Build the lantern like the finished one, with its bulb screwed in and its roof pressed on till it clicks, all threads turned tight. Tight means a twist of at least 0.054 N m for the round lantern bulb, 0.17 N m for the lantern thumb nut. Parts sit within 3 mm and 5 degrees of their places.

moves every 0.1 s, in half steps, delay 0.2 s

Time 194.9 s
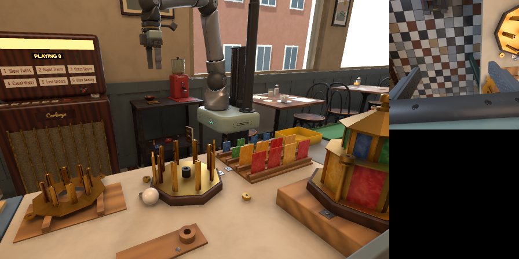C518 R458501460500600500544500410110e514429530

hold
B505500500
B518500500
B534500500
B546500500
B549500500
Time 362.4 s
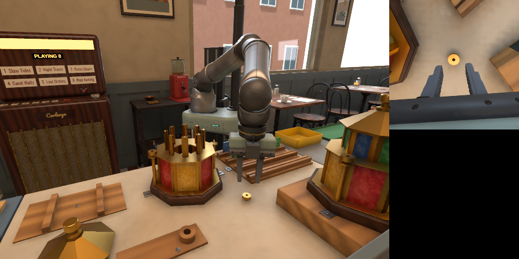C518 R533575371500600500599500486036e548483455

R500512500
R500502500
hold
hold
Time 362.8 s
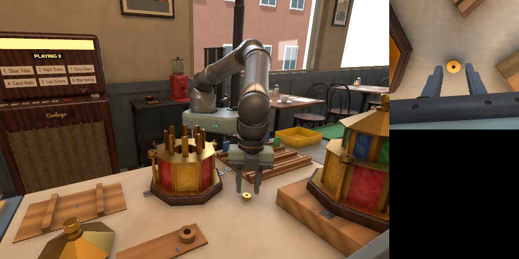C518 R533581371500600500599500486036e549488454

R500506500
R498516499
R498524499
R498524499
R500516500
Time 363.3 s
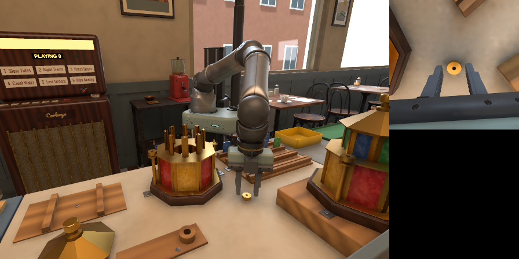C518 R533583371500600500599500486036e549489453

hold
hold
R500500500500500500464
hold
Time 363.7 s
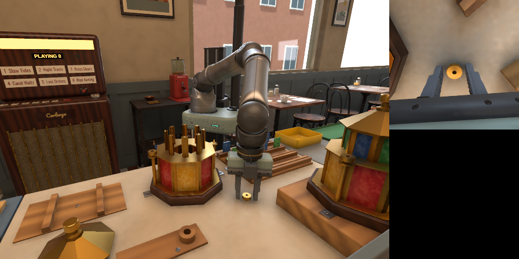C518 R533586371500600500599500486036e549491452

hold
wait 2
R500488500
R500468500
R497446503
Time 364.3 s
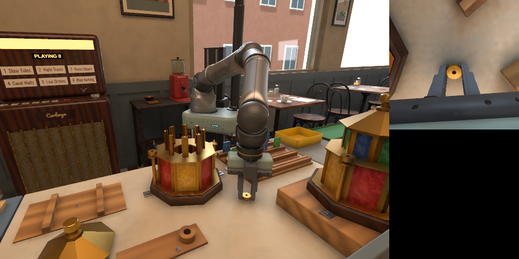C518 R533586371500600500599500486022e549491452

R494430511
R490434516502490501500e500458519
R490450516502474501500e498466516
R486462521502450501500e491460518
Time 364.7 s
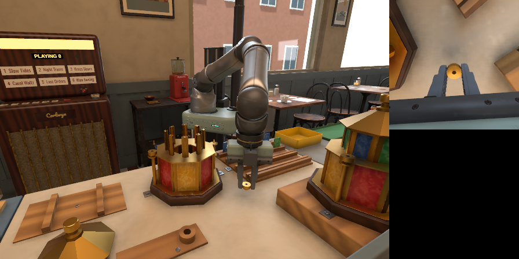C518 R532575372500600499599500486022e548484455

R482460526500426500500e482448521
R478460530500410500500e477444523
R477466534500404500500e474444525
R477468534500402500500e470446525
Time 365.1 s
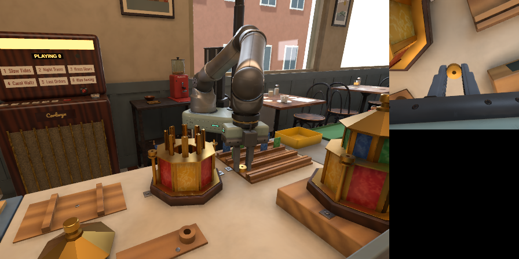C518 R529565377500600500597500522022e546474459

R478470532502402501500e466450524
R478472530502402501500e464454523
R480472531500400500500e463454527
R478470532500402500500e462456529
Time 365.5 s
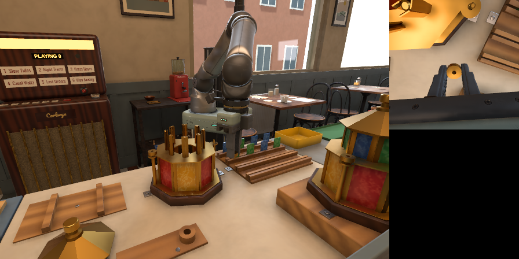C518 R524558384500600500556500583022e540462465

R477470534500402500500e462458529
R477470534500402500500e459460530
R476468536500402500500e459460532
R477472534502406501500e461464533
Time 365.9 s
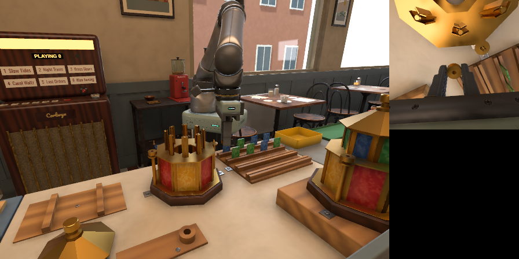C518 R519552391500600500484500599022e531452471

R480476533502414501500e464470530
R482488527500436500500e475480523
R486502521501462498500
R493520512501482498500
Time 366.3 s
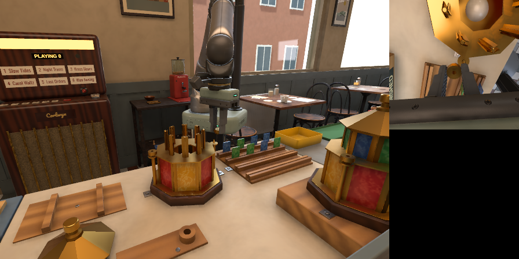C518 R514545399499600500423500564022e523444478

R496532505500494500500
R499528502
hold
hold
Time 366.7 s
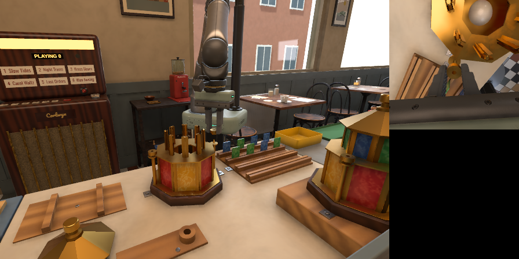C518 R512549402500600500413500549022e520443479

hold
R499504502
R499508502
R499510502
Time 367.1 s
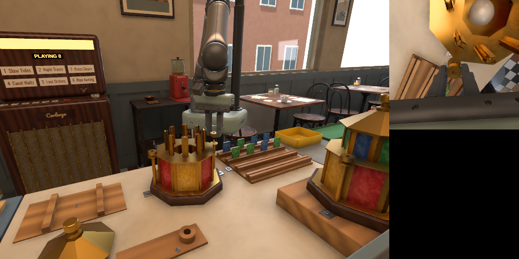C518 R512550402500600500413500549022e520444478

R502510501
R502510501
R500512500
R498512499
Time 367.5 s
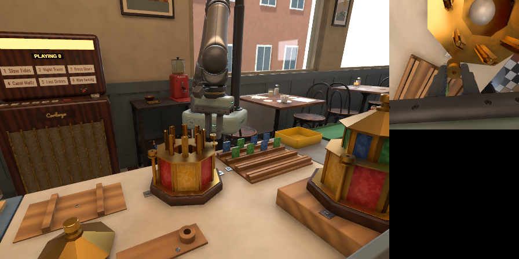C518 R512552403500600500413500549022e520444478

R500510500
R500508500
R500500500
hold
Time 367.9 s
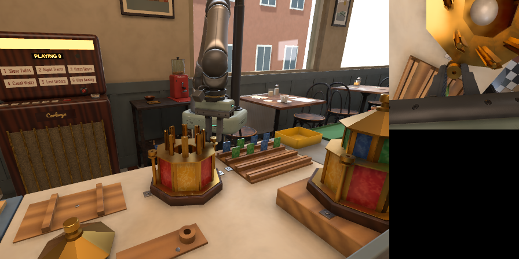C518 R512555403500600500413500549022e521445477

hold
hold
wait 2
R500500500500526500500
R500500500500556500500
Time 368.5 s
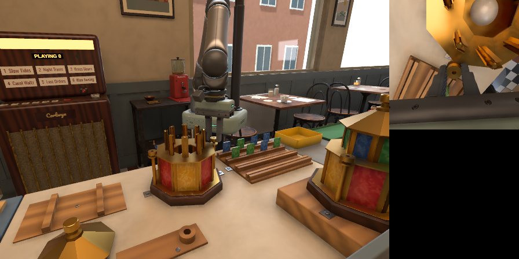C518 R512555403500600500413500549022e520445477

R500500500500582500500
R500500500500600500500e534508500
R500500500500608500500
R500500500500610500500
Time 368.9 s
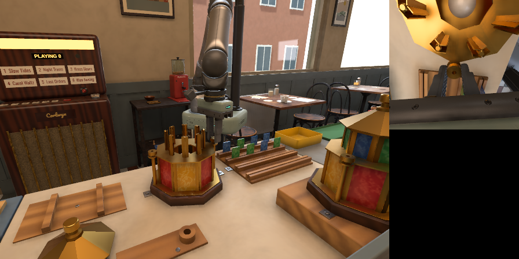C518 R512555403500600500446500584022e523445477

R500500500502610501500e537512498
R500500500502612501500
R500500500500612500500
R500500500500612500500e541516498
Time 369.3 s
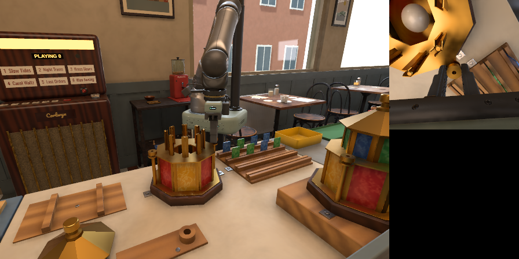C518 R512555403500600500527500596022e531448477

R500500500502610501500
R500500500502610501500
R500500500500612500500e539522497
R500500500500612500500
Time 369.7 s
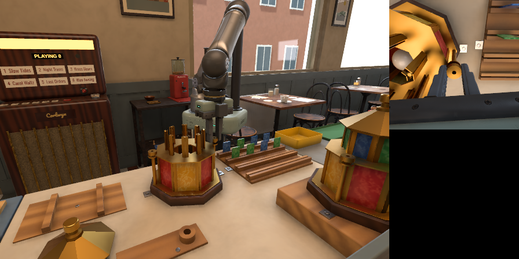C518 R512555403500600500590500543022e539451476

R500500500500610500500e539526497
R500500500500610500500
R500500500500610500500e538530495
R500500500500612500500
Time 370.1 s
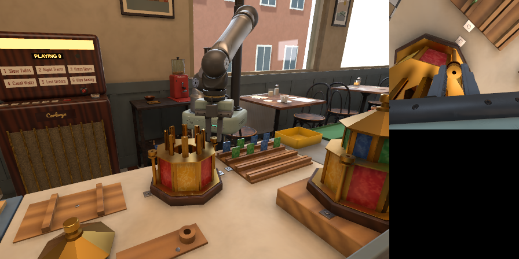C518 R512555403500600500592500460022e548456475

R500500500500612500500
R500500500500612500500e536534496
R500500500500610500500
R500500500500610500500e532538494
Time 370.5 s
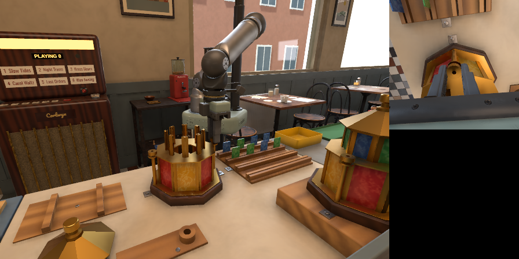C518 R512555403500600500530500405022e555462474

R500500500500612500500
R500500500500608500500
R500500500500590500500e523530495
R500500500502566501500
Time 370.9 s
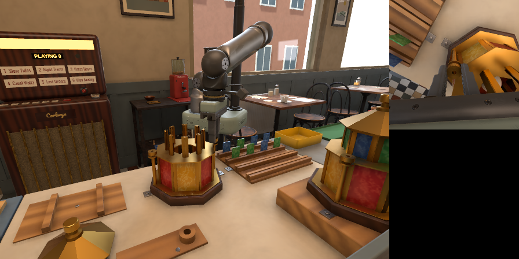C518 R512555403501600500448500414022e563471473

R500500500502536501500
R500500500500512500500
hold
hold
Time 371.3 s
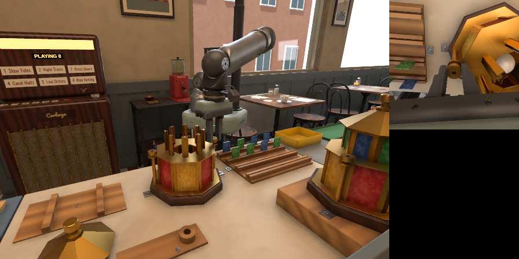C518 R512555403500600500418500443022e566475472

R500500500500500500510
R500500500500500500509
hold
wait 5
R500500500500486500500
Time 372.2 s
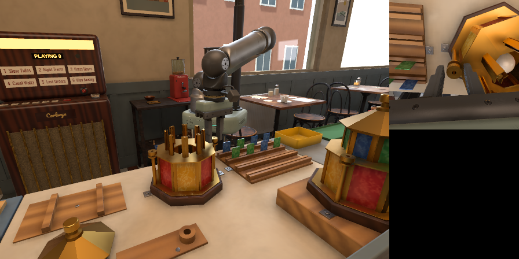C518 R512555403500600500418500443031e566475472

R500500500500462500500
R500500500500434500500e488482504
R500500500500408500500
R502500501500392500500e476466506
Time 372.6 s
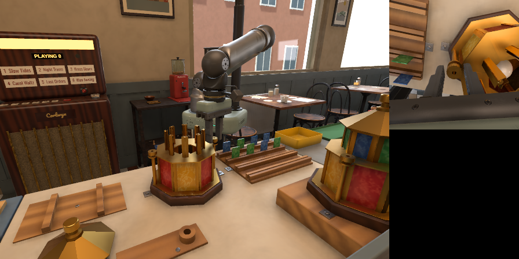C518 R512555403500600500431500427031e565474473

R500498500500390500500
R500500500500390500500e471466504
R500500500500388500500
R497500501500388500500e466468505
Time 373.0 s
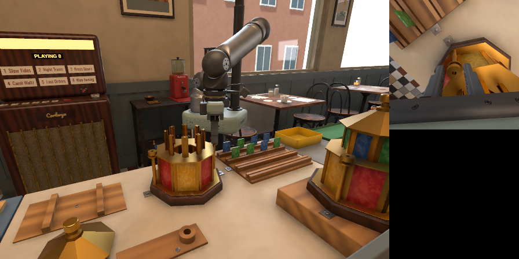C518 R512555403500600500505500400031e560467474

R500498500500388500500
R500500500500390500500
R500500500500390500500e465474502
R500500500500388500500
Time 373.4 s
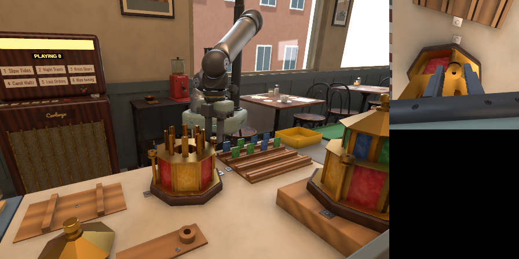C518 R512555403500600500579500439031e552460475

R500500500500388500500
R497498501500390500500e465478502
R500500500500390500500
R502500501500390500500
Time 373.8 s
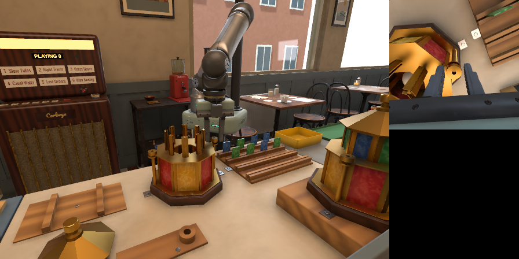C518 R512555403500600500598500519031e543453476

R500498500500390500500e463484504
R500500500500388500500
R500502500500388500500
R498500499500390500500e468488501
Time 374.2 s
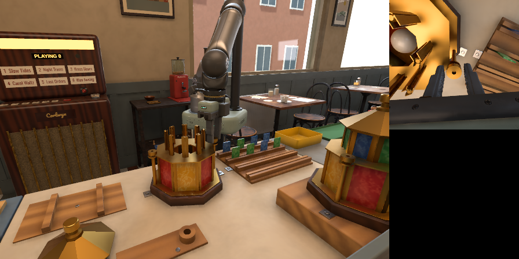C518 R512555403500600500550500587031e535449476

R500500500500390500500
R502500501500388500500
R497498501500390500500e470492502
R500500500500402500500
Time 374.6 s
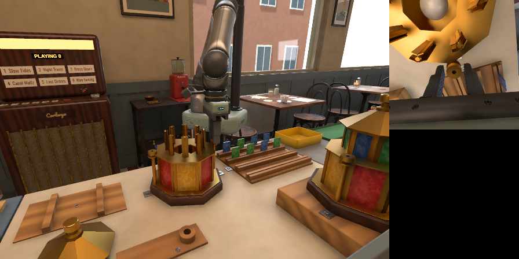C518 R512555403500600500467500595031e527447477

R503500499500420500500
R500500500500448500500
R500500500500478500500
hold
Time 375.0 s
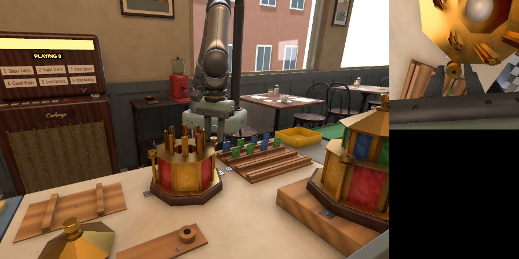C518 R512555403499600500415500553031e521445477

hold
R500500500501502498469
hold
R500500500500500500500
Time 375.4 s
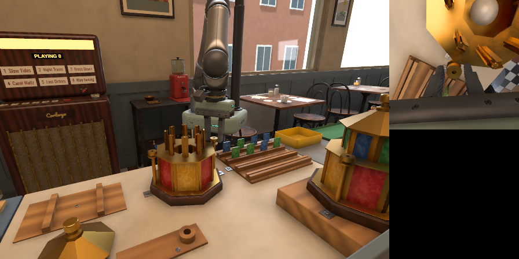C518 R512555403500600500413500549031e520445477

hold
R500500500500504500500
R500500500500526500500
R500500500500552500500e522504499
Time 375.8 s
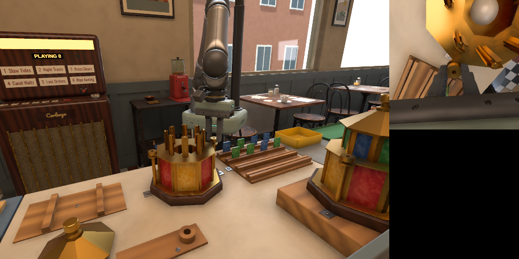C518 R512555403500600500413500549022e520445477

R500500500500580500500
R500500500500602500500
R500500500500610500500e536508500
R500500500499612502500
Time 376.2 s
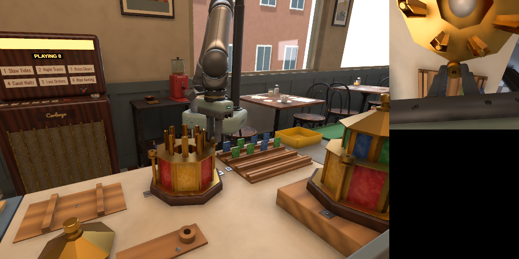C518 R512555403500600500445500584022e524446477

R500500500501610503500
R499500502500610500500e537514498
R499500502500612500500
R499500502500612500500
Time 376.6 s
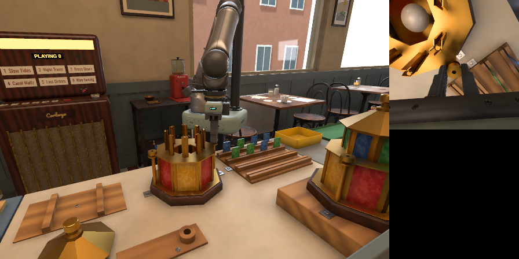C518 R512555403500600500527500596021e531448476

R499500502500610500500e539518497
R499500502502610501500
R499500502502612501500
R499500502500612500500e540524495
